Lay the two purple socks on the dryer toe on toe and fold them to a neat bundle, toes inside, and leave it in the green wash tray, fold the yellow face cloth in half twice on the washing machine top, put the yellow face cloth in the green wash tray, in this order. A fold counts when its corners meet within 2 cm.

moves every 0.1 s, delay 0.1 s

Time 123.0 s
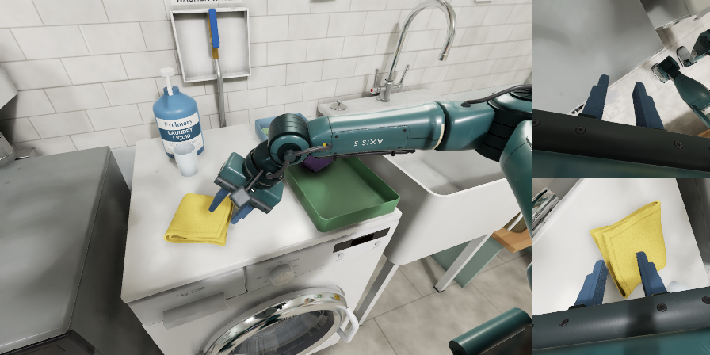C540 R481591337448585510417447517044e585537325 L396573288508599515587500451032e371525207 E480539

R495491508496537489540e464477508
R493496509496542492534
R491497509495546494500
R490498508495548495500
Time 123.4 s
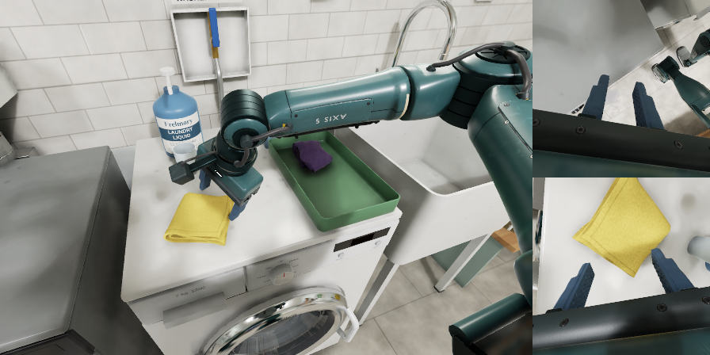C540 R478587341473592526434462565080e570526328 L396572288508599515587500451032e371524207 E480539

R489499507494549496500
R490500505492547498500
R491502503491545499500
R491505503490543500500
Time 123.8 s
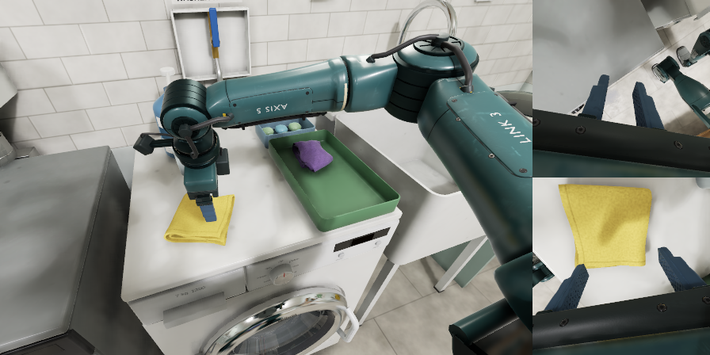C540 R474587344498597526493474596092e552524329 L396573288508599515587500451032e372524207 E480539

R489507502490542502500
R488510502489543504500
R487511502490541506500
R490510502493533506500e495507500
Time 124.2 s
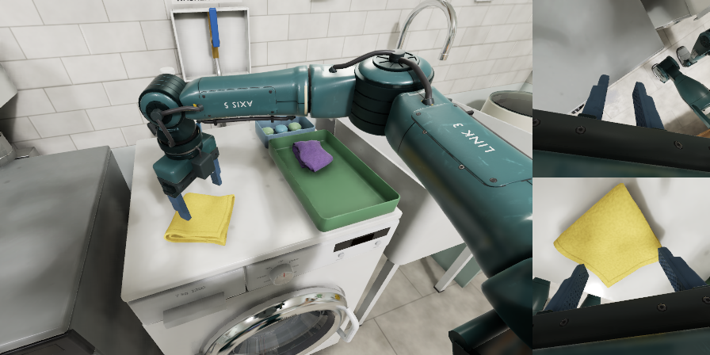C540 R470590344506599510547489587092e541528329 L396573288508599515587500451032e371524207 E480539

R492507501495524505500
R496504501497513503500
hold
R500500500
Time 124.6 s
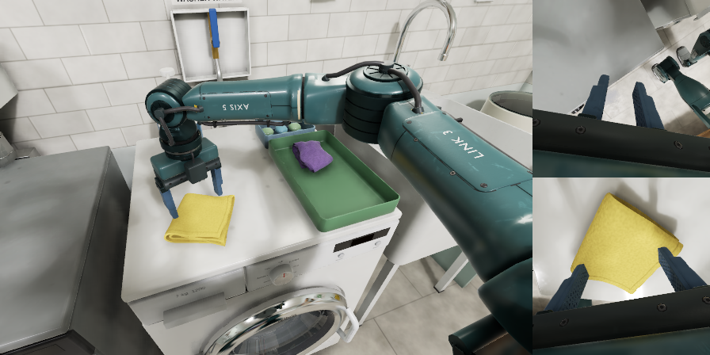C540 R466594345500600500577500564092e539531329 L396573288508599515587500451032e371524207 E480539

hold
hold
hold
R500500493500500500493
R500500484
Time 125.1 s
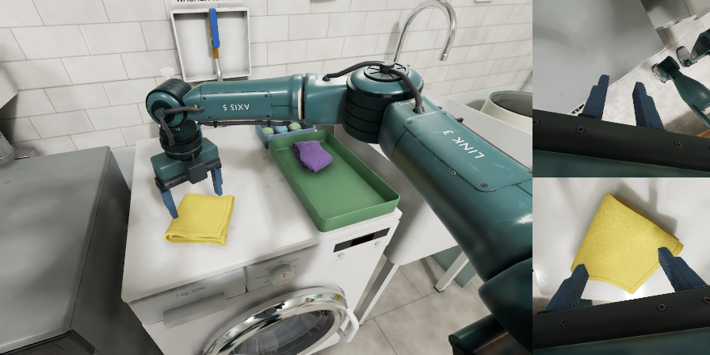C540 R466593345500600500577500564092e540532329 L396573288508599515587500451032e371525207 E480539

R499501474
R499503468
R500506466
R500508468
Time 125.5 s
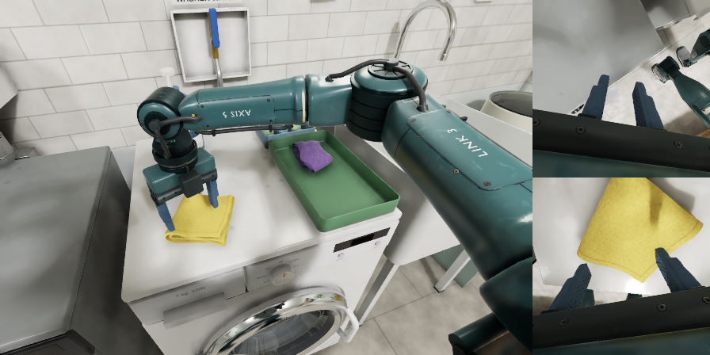C540 R466594335500600500577500564085e541531329 L396573288508599515587500451032e371525207 E480539

R500512480500500500500
R500515491
R500516498
R500514500
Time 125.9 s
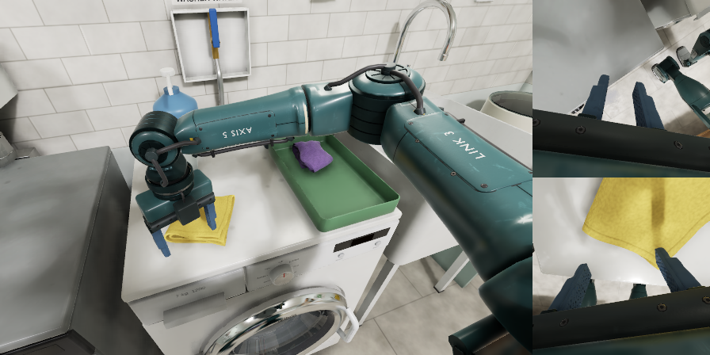C540 R466599325500600500577500564085e540532329 L396573288508599515587500451032e371525207 E480539

R500511500
R500508500
hold
hold
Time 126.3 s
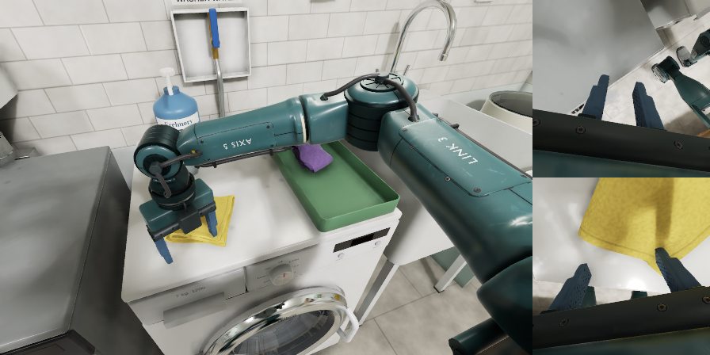C540 R466603325500600500577500564085e540535329 L396573288508599515587500451032e371524207 E480539

hold
hold
R500499500
R500494500
R500488500
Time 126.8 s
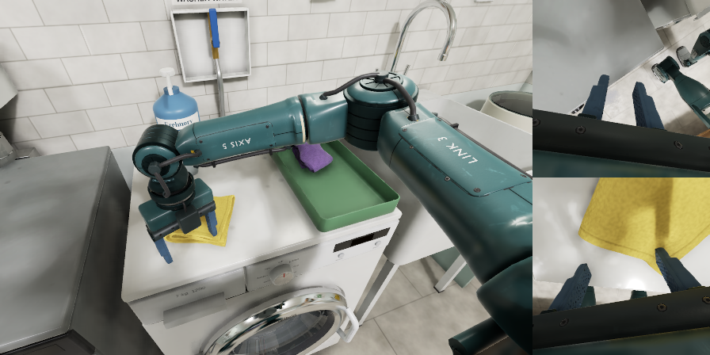C540 R466603325501600501577499564085e540534329 L396573288508599515587500451032e371525207 E480539

R500483502
R501485514
R502491527
R503497535
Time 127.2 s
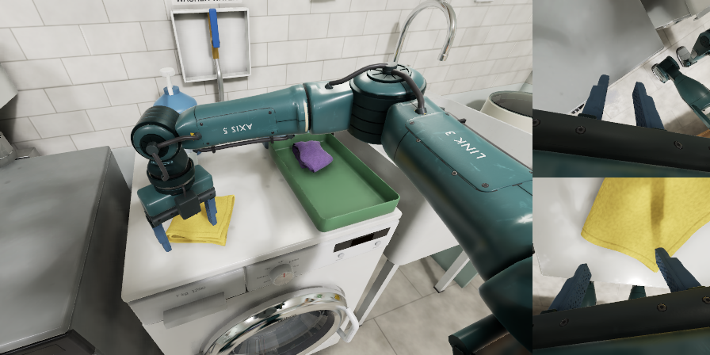C540 R466597329500600500577500564085e541532329 L396573288508599515587500451032e371524207 E480539

R503500535
R502500526
R501500516
R500500507
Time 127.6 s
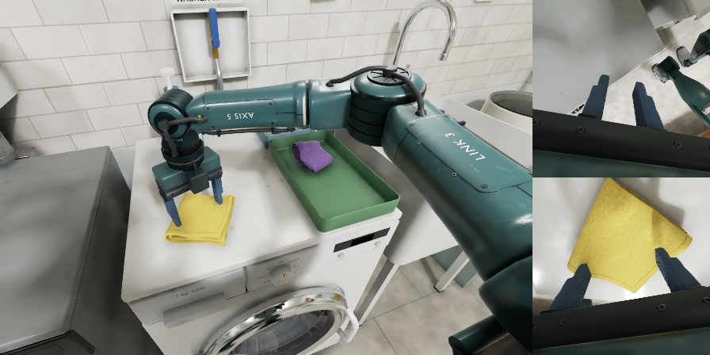C540 R467596342500600500577500564085e541533329 L396573288508599515587500451032e371524207 E480539

hold
hold
hold
R500507500
R500518500
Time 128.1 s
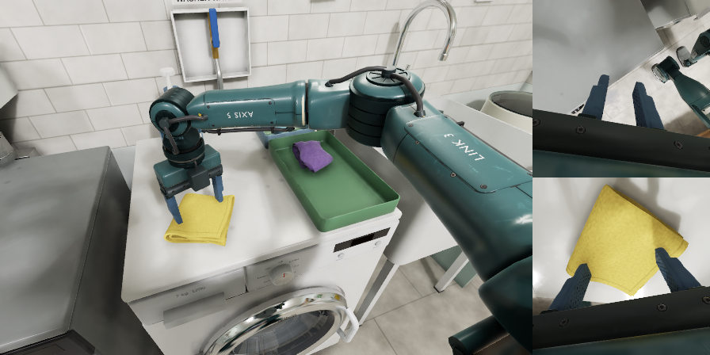C540 R467596343500600500577500564085e541533329 L396573288508599515587500451032e371524207 E480539

R500524500
R500522501
R500517500500500500497
R501514500500500500509
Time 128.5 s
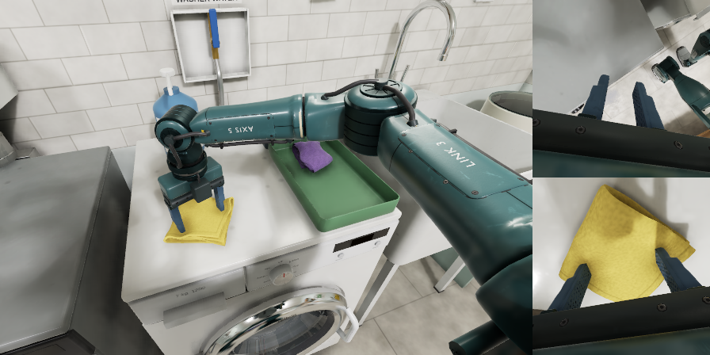C540 R467604344500600500577500564085e540537330 L396573288508599515587500451032e371525208 E480539

R501511500
R501509500
R501508500499500499490
R502508500
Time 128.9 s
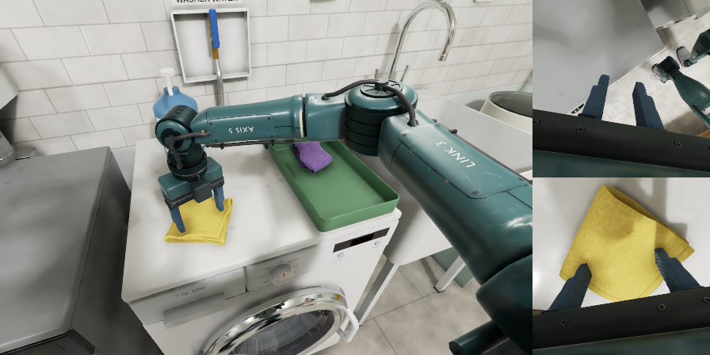C540 R467603344500600500577500564084e541537330 L396573288508599515587500451032e371525207 E480539

R502507499500500499490
R502507499500500500490
R501507499500500500490
hold
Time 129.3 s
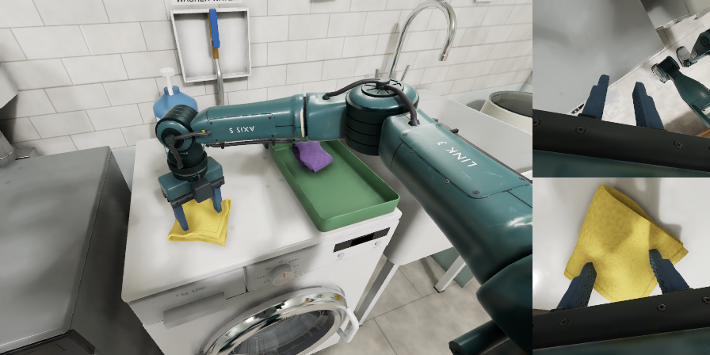C540 R467603344499600501577500564066e541537330 L396573288508599515587500451032e371525207 E480539

R501507500499500499497
hold
R501507500500500499490
hold
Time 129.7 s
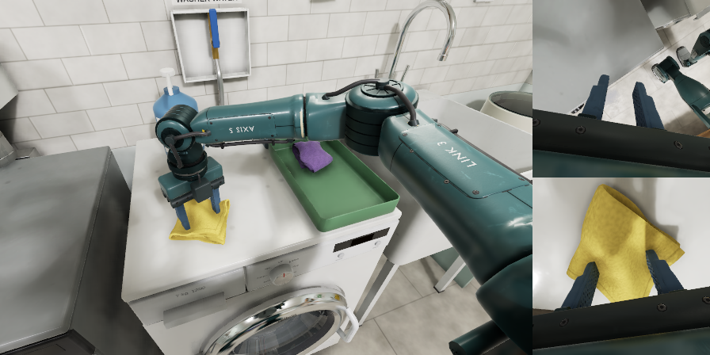C540 R467603344500600500577500564058e541537330 L396573288508599515587500451032e371525207 E480539

hold
hold
R501507499499500500490
R501507499499500500490
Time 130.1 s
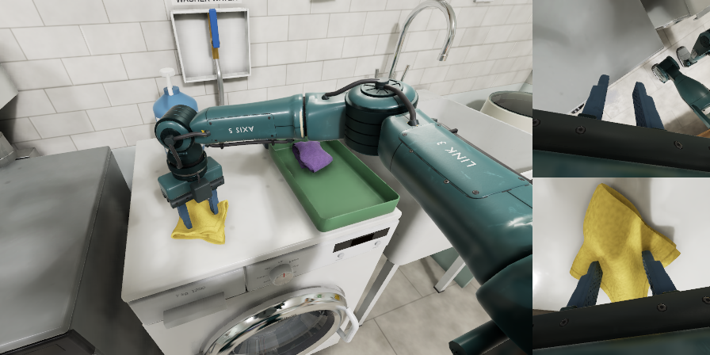C540 R467603344500600501577500564053e541537330 L396573288508599515587500451032e371525207 E480539

R502507500500500499497
hold
hold
hold
R501507500499500500490
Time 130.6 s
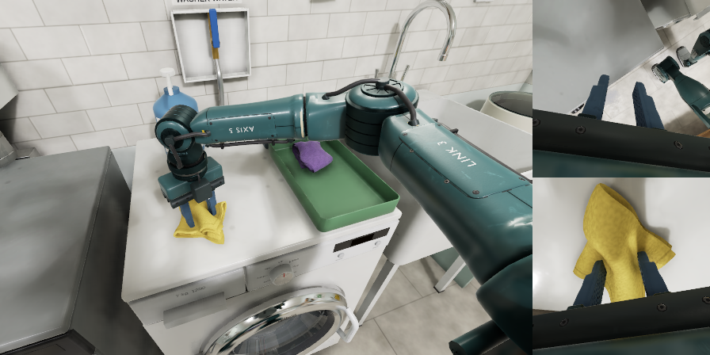C540 R467603343500600501577500564042e541537330 L396573288508599515587500451032e371525207 E480539

R501507500499500500490
R501507500499500499496
hold
hold
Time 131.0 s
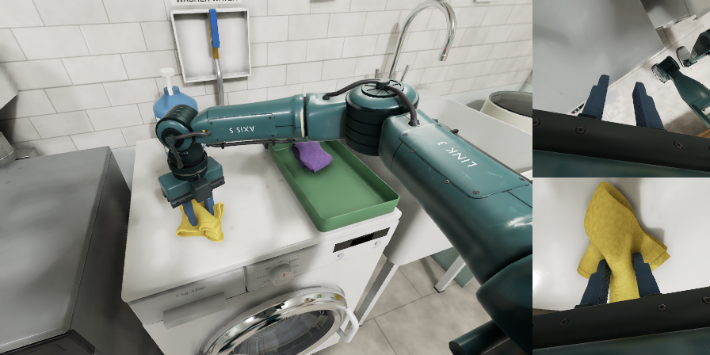C540 R467603344500600500577500564031e541537330 L396573288508599515587500451032e371525207 E480539

hold
R501507500500500500490
R501507500500500500490
R501507500500500499490
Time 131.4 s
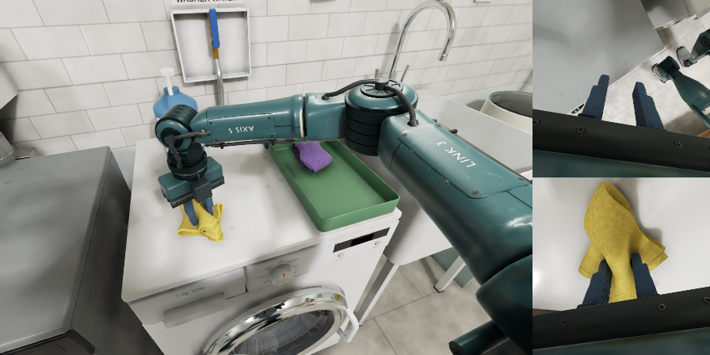C540 R467603343500600500577500564024e541537330 L396573288508599515587500451032e371525207 E480539

R501507500500500499490
R501507500500500500490
R502507500499500500491
R502507500499500499491
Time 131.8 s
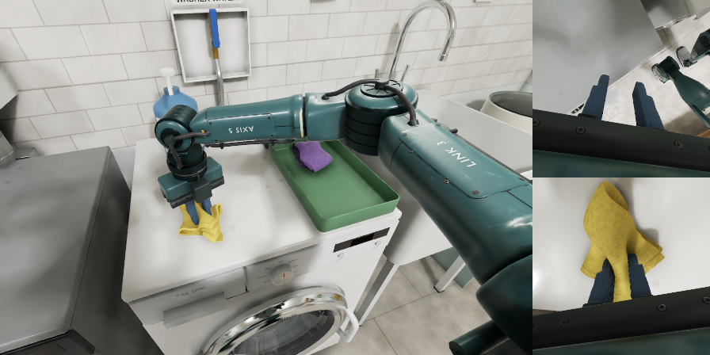C540 R467603343500600501577500564019e541537330 L396573288508599515587500451032e371525207 E480539

R501507500500500499492
R501507500500500499492
R501507500500500500492
hold
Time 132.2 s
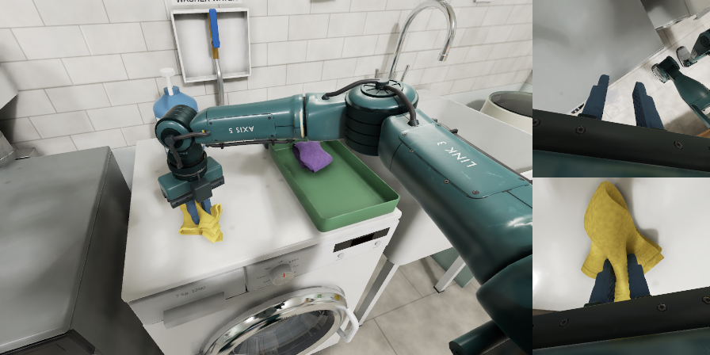C540 R467603344500600501577500564017e541537330 L396573288508599515587500451032e371525207 E480539

hold
R501494500
R503486500499500499500
R503481500
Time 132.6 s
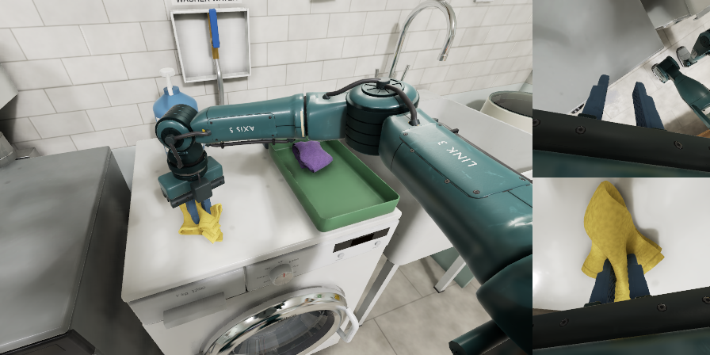C540 R467602343500600501577500564016e541536330 L396573288508599515587500451032e371525207 E480539

R503479500
R501485501
hold
hold
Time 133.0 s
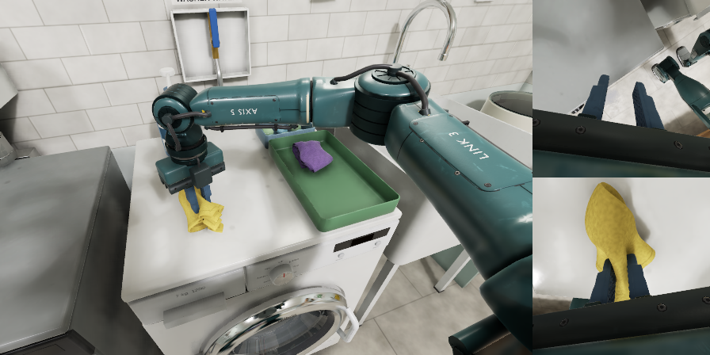C540 R469595344500600500577500564016e542532330 L396573288508599515587500451032e371524207 E480539

hold
R504492501500499500500
R510482502500498500500
R518472504500497500500
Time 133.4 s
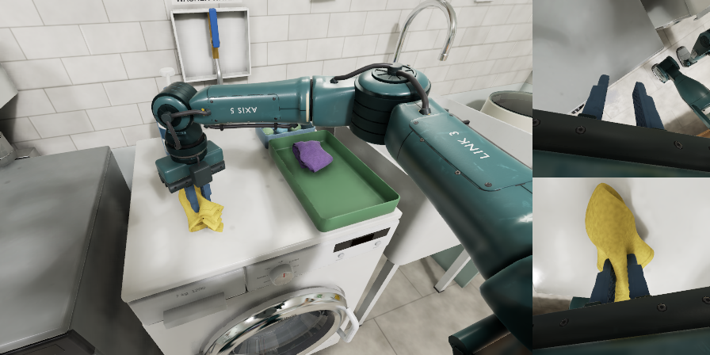C540 R469594344500600500577500564016e543532330 L396573288508599515587500451032e371524207 E480539

R526469506500496500500
R534471509500494500500
R541476511500493500500
R546482512500492500500
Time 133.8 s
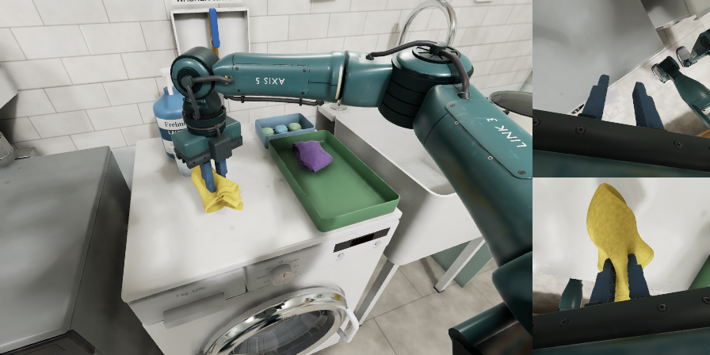C540 R480581346500600500573500569016e554526330 L396573288508599515587500451032e371525207 E480539

R549487512499491500500
R550492512499490499500
R551496512500490499500
R551499512500491500500
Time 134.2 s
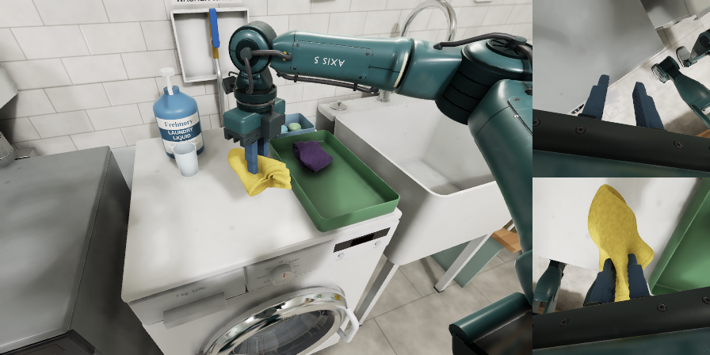C540 R501575352500600500563500577016e572525328 L396573288508599515587500451032e371525207 E480539

R552501512500491500500e541503485
R552502511500491500500e537503484
R551502511500491500500e535505483
R547505511500493500500
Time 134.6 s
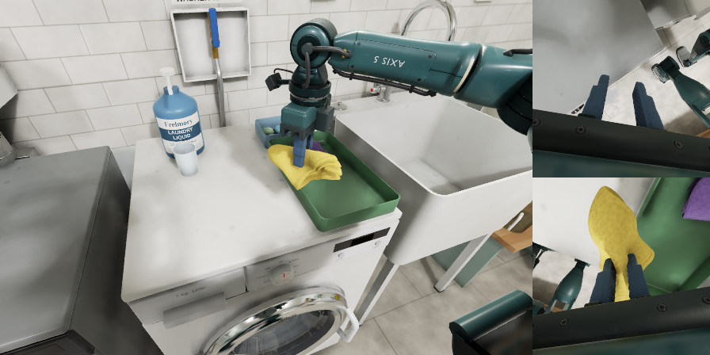C540 R524575357500600501553500585016e590527321 L396573288508599515587500451032e371524207 E480539

R543510510500494499500
R534519508500495499500
R525526506500496500500
R517525505500497500500
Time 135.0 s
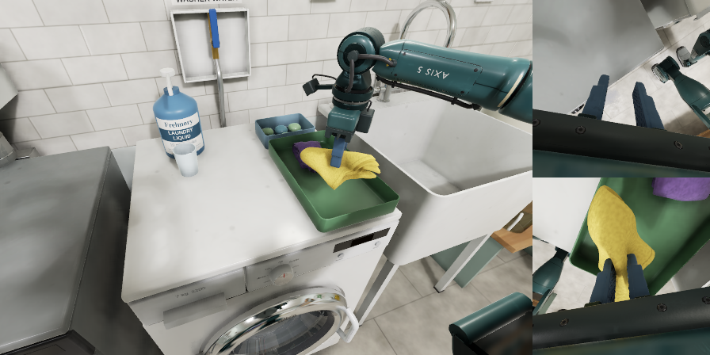C540 R542580361500600501546499589016e602531315 L396573288508599515587500451032e371525207 E480539

R511518503
R505509502
hold
R500500500500499500500
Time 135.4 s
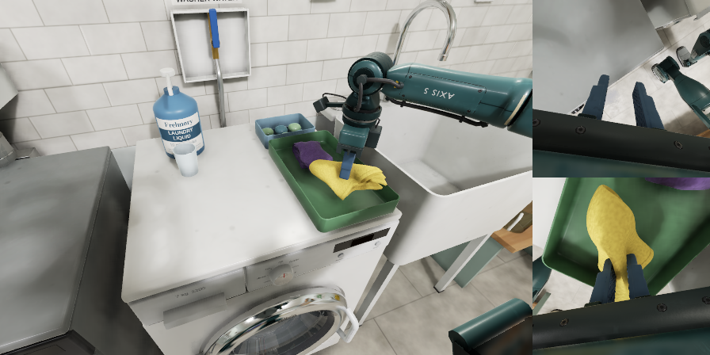C540 R548588363500600500544500590016e605534313 L396573288508599515587500451032e371525207 E480539

hold
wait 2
R500506500500498500500
R500513501
R500520502
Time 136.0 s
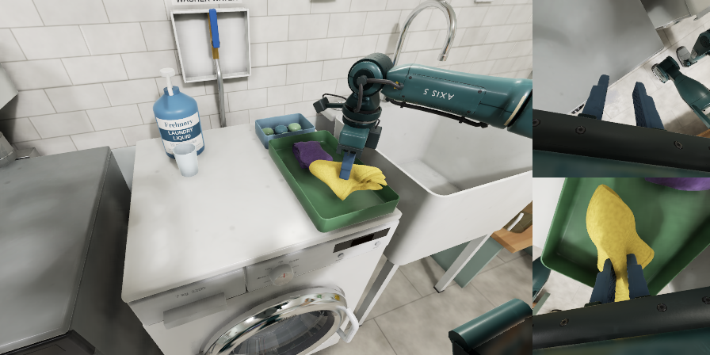C540 R548588363500600501544499590016e605534313 L396573288508599515587500451032e371525207 E480539

R501524502
R501524502
R501520502
R500515502
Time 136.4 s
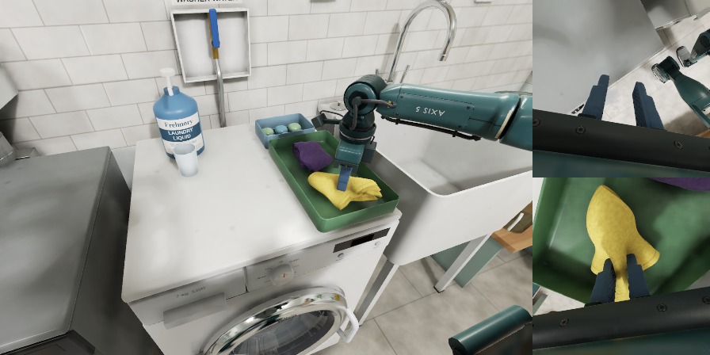C540 R548598364500600500543499590016e604537313 L396573288508599515587500451032e371525207 E480539

R500511501
R501507500
R501505500500501500540
R500505501499501500540
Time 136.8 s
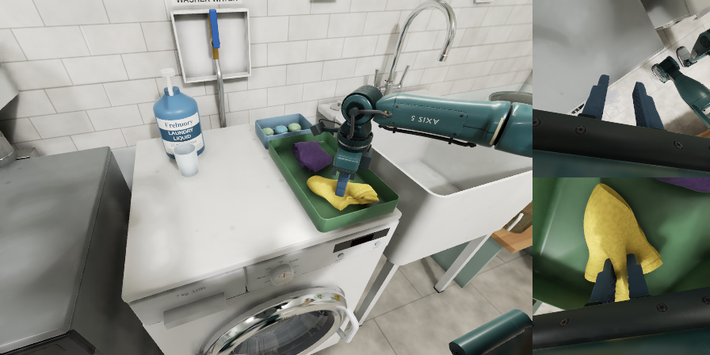C540 R548602364500600501543499591016e604539314 L396573288508599515587500451032e371525207 E480539

R499505501499500500540
R500504500500499500540
R501504499500500500540
R501505499499500500535
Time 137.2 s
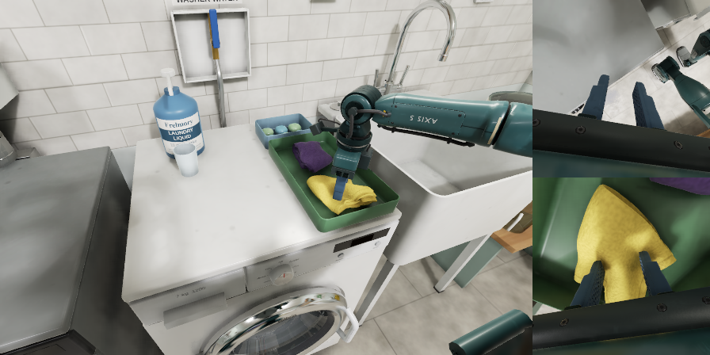C540 R548602365500600501543499590051e604539314 L396573288508599515587500451032e372525207 E480539

hold
hold
hold
hold
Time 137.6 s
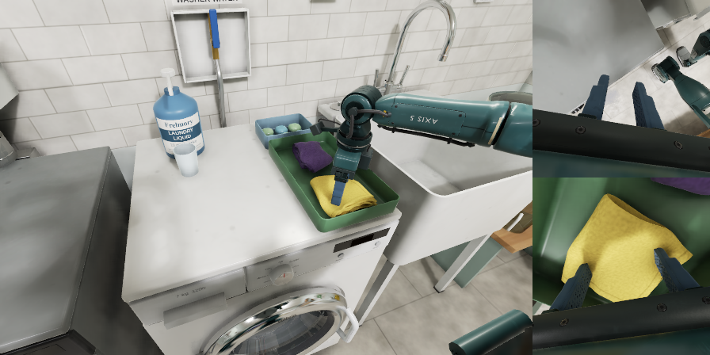C540 R548602365500600501543500590083e604539314 L396573288508599515587500451032e371525207 E480539

R501504500
R501502500
R501496500
R501486499e501493499
R501474499e502489498
